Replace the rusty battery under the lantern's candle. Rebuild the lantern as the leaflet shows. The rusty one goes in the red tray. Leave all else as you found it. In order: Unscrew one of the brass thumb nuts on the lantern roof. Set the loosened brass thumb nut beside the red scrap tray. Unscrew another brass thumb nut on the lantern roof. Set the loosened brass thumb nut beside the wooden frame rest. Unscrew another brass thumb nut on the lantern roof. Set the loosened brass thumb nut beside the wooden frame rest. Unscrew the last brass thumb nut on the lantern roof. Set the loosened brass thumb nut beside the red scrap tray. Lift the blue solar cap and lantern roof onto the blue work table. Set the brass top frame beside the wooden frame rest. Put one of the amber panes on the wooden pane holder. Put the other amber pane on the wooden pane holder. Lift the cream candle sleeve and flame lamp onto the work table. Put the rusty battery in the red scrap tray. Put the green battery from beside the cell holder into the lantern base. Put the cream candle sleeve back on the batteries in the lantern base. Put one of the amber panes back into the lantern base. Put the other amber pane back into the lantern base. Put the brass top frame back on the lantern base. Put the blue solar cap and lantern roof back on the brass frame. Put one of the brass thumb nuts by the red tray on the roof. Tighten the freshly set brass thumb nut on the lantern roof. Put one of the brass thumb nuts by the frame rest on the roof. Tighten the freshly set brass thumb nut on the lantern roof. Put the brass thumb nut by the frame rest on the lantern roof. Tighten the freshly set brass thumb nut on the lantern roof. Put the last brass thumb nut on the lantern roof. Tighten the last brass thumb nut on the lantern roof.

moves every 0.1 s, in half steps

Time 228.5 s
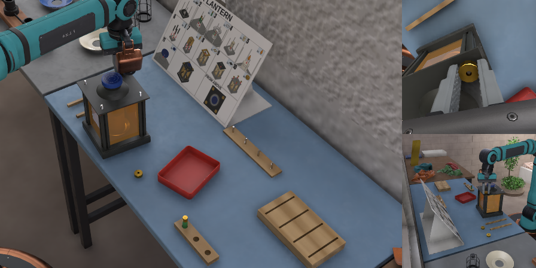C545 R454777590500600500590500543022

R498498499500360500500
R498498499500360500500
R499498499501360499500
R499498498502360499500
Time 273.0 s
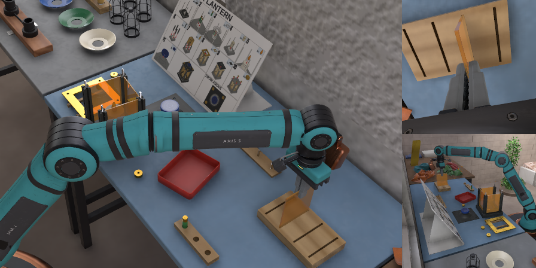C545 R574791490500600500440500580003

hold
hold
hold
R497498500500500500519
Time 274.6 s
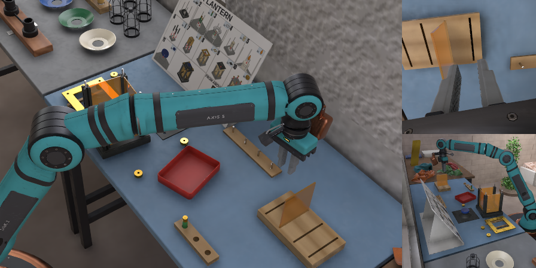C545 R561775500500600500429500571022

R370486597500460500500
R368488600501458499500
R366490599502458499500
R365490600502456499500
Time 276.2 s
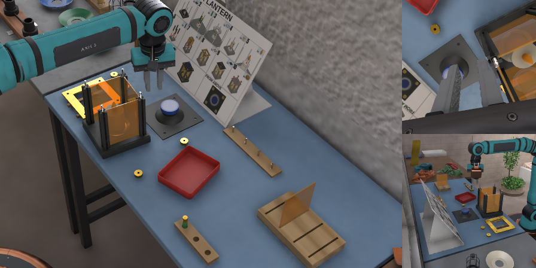C545 R475771566500600499405500469022

R400514575502458501500
R418526562502466501500
R438532547501474503500
R461526530501484503500
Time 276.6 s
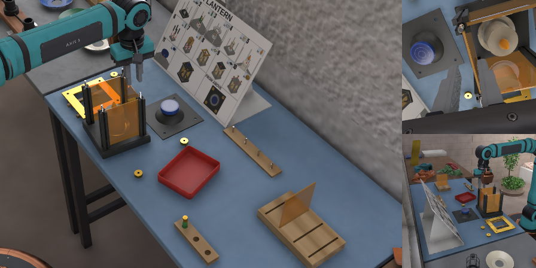C545 R462775576500600500413500451022

R480514516
hold
hold
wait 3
R499498497
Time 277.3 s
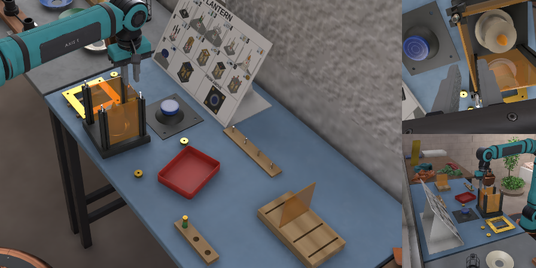C545 R461776578500600500414500450022

hold
hold
hold
R498516499
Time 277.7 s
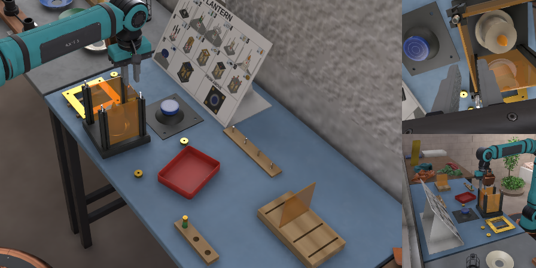C545 R461777578500600500414500450022

R498534499
R498546499
R498544499
R498530499
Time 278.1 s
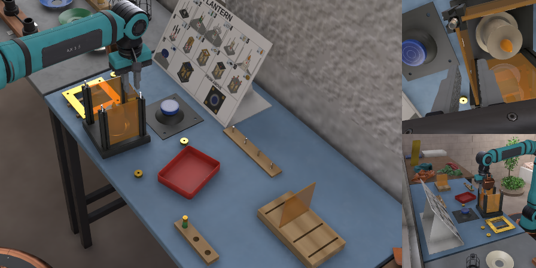C545 R461784578499600500414499450022

R498514499501500498500
hold
hold
hold
hold
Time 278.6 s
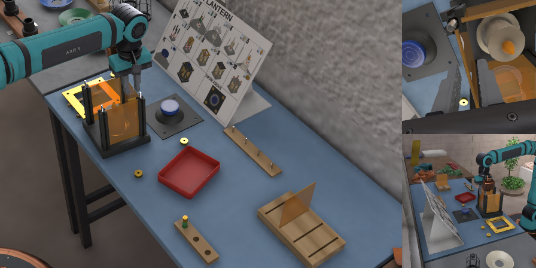C545 R461785578500600500414500450022

R498498499500500500478
hold
hold
hold
R498488499
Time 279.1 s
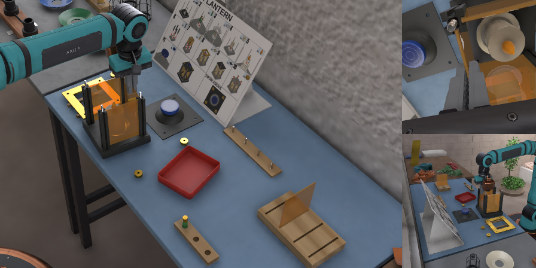C545 R461785578500600500414500450003

R498470499
R498440499
R497408498
R498378499
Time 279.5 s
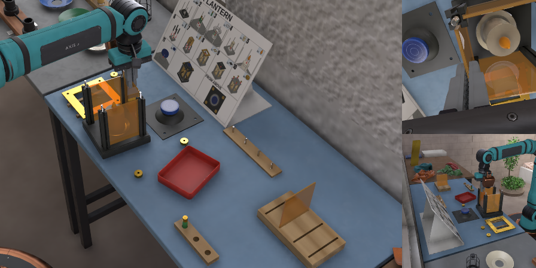C545 R461778578500600500414500450003

R498356499
R498346499
R497344498
R500358496
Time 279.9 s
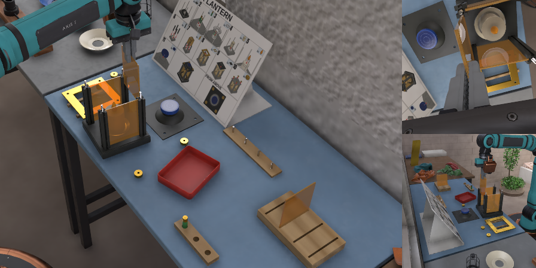C545 R461754578500600500414500450003

R504382493500502500500
R519414483500510500500
R541446469500520500500
R568476449500532500500
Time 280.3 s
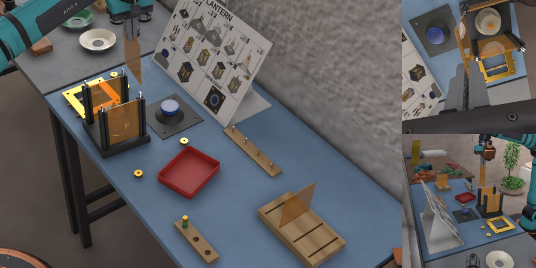C545 R464737576500600501411500454003

R593502429500542500500
R610522415498550499500
R620532407498554499500
R623536406498556499500
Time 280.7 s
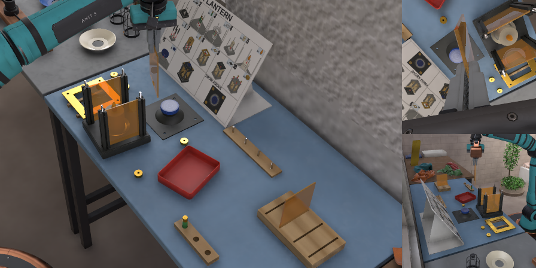C545 R481739563499600501402500478003

R623538407498554498500
R624538406498554498500
R624538405498552498500
R624538406500552498500
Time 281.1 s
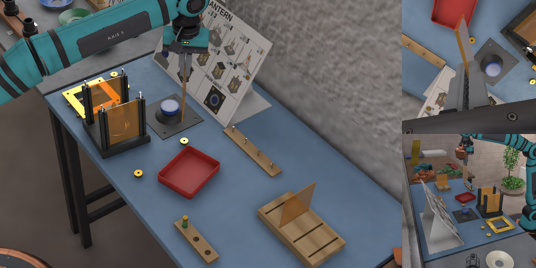C545 R501746548500600500400500509003

R624538406500552500500
R622538406500550498500
R623538406498550499500
R623538405497548499500
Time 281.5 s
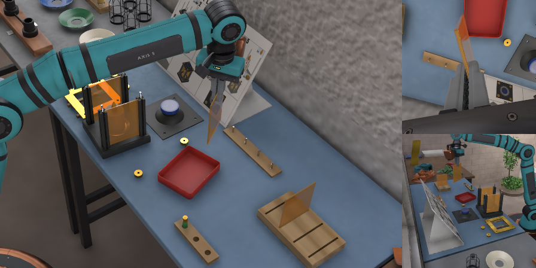C545 R522753533500600501407499538003

R624538406499548498500
R625538405499546498500
R624538407499546498500
R623540407499544498500
